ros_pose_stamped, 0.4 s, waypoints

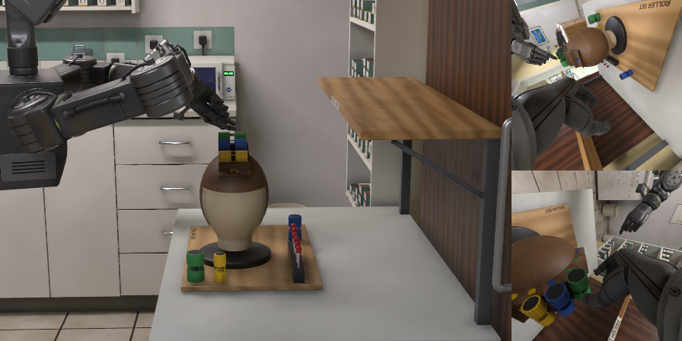R 473 -99 323, 65 -36 -67, 24 93 -27, 25, tips 13 13 105, 13 65 105, 5 37 62, -8 34 55, -18 34 47. L 574 188 266, 88 -18 -44, 25 96 10, 21, tips 13 -16 104, 13 -62 106, 6 -36 62, -8 -34 56, -18 -34 49. Camera 17 -1945 661, 27 93 -23, 96 -28 0
right_pose: {position: {x: 0.4732, y: -0.0991, z: 0.3227}, orientation: {x: 0.064, y: 0.911, z: -0.172, w: 0.370}}
right_gripper: {position: 0.0251}
right_thumb: {thumb_x: 0.0126, thumb_y: 0.0133, thumb_z: 0.1046}
right_index: {index_x: 0.0129, index_y: 0.0654, index_z: 0.1055}
right_middle: {middle_x: 0.0053, middle_y: 0.0367, middle_z: 0.0619}
right_ring: {ring_x: -0.0082, ring_y: 0.0343, ring_z: 0.0546}
right_little: {little_x: -0.0184, little_y: 0.0340, little_z: 0.0470}
left_pose: {position: {x: 0.5744, y: 0.1882, z: 0.2662}, orientation: {x: 0.136, y: 0.838, z: -0.025, w: 0.527}}
left_gripper: {position: 0.0205}
left_thumb: {thumb_x: 0.0129, thumb_y: -0.0161, thumb_z: 0.1044}
left_index: {index_x: 0.0129, index_y: -0.0623, index_z: 0.1056}
left_middle: {middle_x: 0.0055, middle_y: -0.0361, middle_z: 0.0618}
left_ring: {ring_x: -0.0084, ring_y: -0.0338, ring_z: 0.0555}
left_little: {little_x: -0.0185, little_y: -0.0339, little_z: 0.0488}

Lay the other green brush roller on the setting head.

right_pose: {position: {x: 0.4648, y: -0.1064, z: 0.3347}, orientation: {x: 0.074, y: 0.923, z: -0.162, w: 0.341}}
right_gripper: {position: 0.0325}
right_thumb: {thumb_x: 0.0126, thumb_y: 0.0083, thumb_z: 0.1046}
right_index: {index_x: 0.0129, index_y: 0.0704, index_z: 0.1055}
right_middle: {middle_x: 0.0053, middle_y: 0.0367, middle_z: 0.0620}
right_ring: {ring_x: -0.0082, ring_y: 0.0343, ring_z: 0.0549}
right_little: {little_x: -0.0174, little_y: 0.0330, little_z: 0.0503}
left_pose: {position: {x: 0.5743, y: 0.1881, z: 0.2662}, orientation: {x: 0.136, y: 0.838, z: -0.024, w: 0.527}}
left_gripper: {position: 0.0211}
left_thumb: {thumb_x: 0.0127, thumb_y: -0.0162, thumb_z: 0.1044}
left_index: {index_x: 0.0130, index_y: -0.0624, index_z: 0.1056}
left_middle: {middle_x: 0.0055, middle_y: -0.0365, middle_z: 0.0616}
left_ring: {ring_x: -0.0084, ring_y: -0.0338, ring_z: 0.0557}
left_little: {little_x: -0.0184, little_y: -0.0339, little_z: 0.0488}
